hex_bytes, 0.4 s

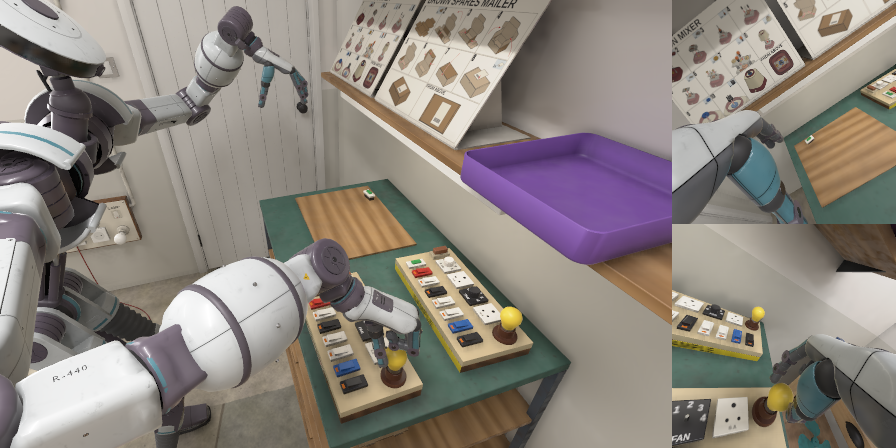R 104 600 449, 12 99 -3, 97 -12 -22, 10, tips -2 37 153, 46 78 155, 8 56 87. L -184 315 1227, 0 100 0, -96 0 -29, 119, tips 22 14 152, 30 -130 154, 6 -130 154. Base. Camera 727, -1 55 83, 100 2 0

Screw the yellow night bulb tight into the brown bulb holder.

800800800800800800FFF85D8168017BC7E17FE800800800800800800800800800000800800800800800800800800800800800800
